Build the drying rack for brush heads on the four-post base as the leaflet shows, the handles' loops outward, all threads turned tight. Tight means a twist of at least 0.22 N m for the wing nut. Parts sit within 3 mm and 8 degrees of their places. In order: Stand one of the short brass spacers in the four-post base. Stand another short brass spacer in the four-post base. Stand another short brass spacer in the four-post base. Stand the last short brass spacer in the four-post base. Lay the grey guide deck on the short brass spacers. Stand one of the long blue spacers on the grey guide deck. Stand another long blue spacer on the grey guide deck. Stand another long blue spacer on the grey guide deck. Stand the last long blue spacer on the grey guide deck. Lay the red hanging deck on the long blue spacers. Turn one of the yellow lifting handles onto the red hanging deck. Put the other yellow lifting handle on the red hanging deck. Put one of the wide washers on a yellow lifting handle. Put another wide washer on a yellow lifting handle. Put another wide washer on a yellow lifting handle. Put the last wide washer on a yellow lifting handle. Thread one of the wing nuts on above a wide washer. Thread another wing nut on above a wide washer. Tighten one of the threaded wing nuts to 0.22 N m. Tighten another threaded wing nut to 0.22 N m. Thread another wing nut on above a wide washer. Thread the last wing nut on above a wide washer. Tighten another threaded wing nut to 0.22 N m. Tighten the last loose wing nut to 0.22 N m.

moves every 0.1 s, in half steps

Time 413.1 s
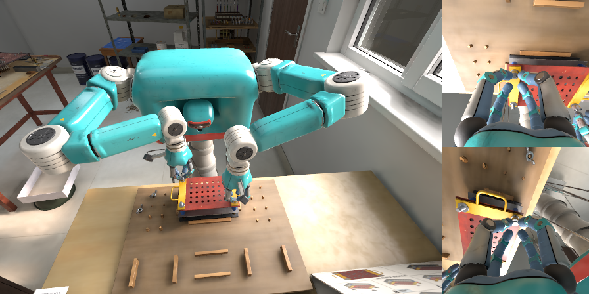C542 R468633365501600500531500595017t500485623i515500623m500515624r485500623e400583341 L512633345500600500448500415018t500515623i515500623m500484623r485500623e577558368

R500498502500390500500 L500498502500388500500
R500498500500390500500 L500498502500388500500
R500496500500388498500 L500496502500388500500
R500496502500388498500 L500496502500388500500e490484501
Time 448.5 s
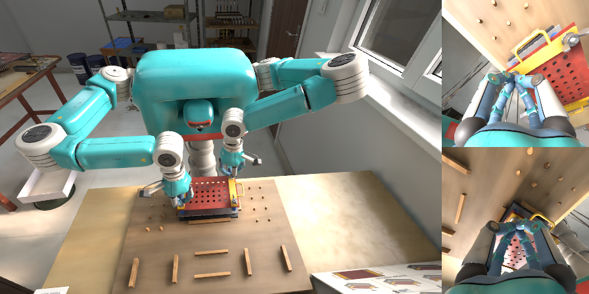C542 R471636341501600500523499597001t500493621i509500623m500508623r491500623e397582341 L509636370501600500509500400003t500507622i510500622m500491622r492500622e574549370

R500502500500608502500e500502500 L500502500500612500500
R500502502500608500500 L500502500500612500500
R500502502500608500500 L500502500500612500500
R498502502500610502500 L500502500500612500500e502508498
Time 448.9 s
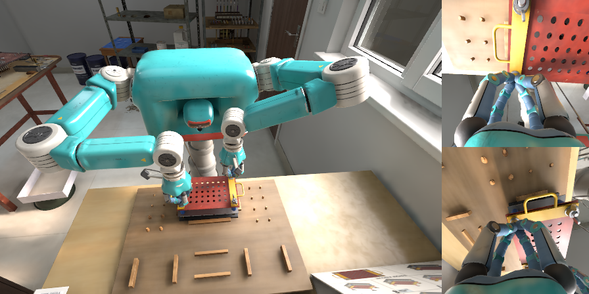C542 R471636341501600500586499551000t500496620i509500623m500508623r491500623e397583341 L510636370501600500433500426003t500507622i510500622m500491622r492500622e575551369

R498502502500610502500 L500502500500612502500
R498502502500608500500 L498502500500614500500
R498502502502608500500 L498502500500612500500e498506498
R498502502502608500500 L498502500500612500500
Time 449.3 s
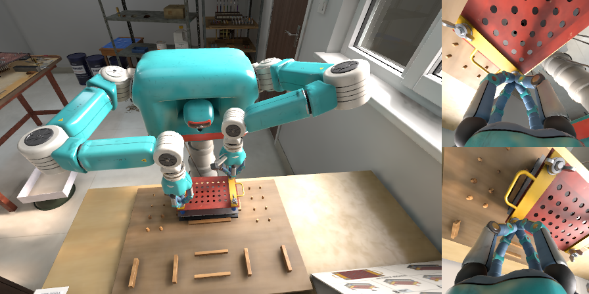C542 R471636341501600500597499474000t500496620i509500623m500508623r491500623e398584341 L510636370500600500400500500003t500507622i510500622m500491622r492500622e576552369

R498502502500608500500 L498502500500612500500
R498502502500610500500t500499500i493500496m500493496r507500496 L498504500500614500500
R499502504502610500500t500497502i495500498m500496498r504500498e500504500 L498504500500612502500e500508498
R499502504502610500500 L498504500500614502500
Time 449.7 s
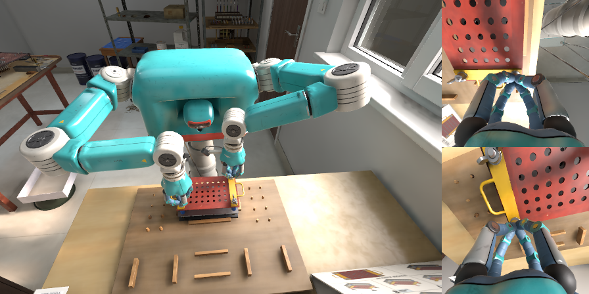C542 R471636340501600500548499412001t500494621i509500623m500508623r491500623e398585341 L510636370500600500432500574003t500507622i510500622m500491622r491500622e577553369

R499502504500608500500 L496504499500614500500
R499502504500608500500t500503498i490500494m500490494r510500494 L496504499500614500500
R500502502502608500500t500507495i484500490m500484490r516500490 L496504499500612500500e499510496
R500502502502610500500 L496504501500612500500
